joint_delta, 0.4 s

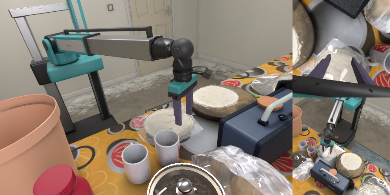R joints -22 91 374 0 -91 1, 883 330 819, 1 0 -100, 36 -93 0, 70. Torso joints 552. Camera 1330 -21 1246, -79 35 -50, 47 87 -12

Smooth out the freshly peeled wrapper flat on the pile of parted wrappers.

R496499498502496410485
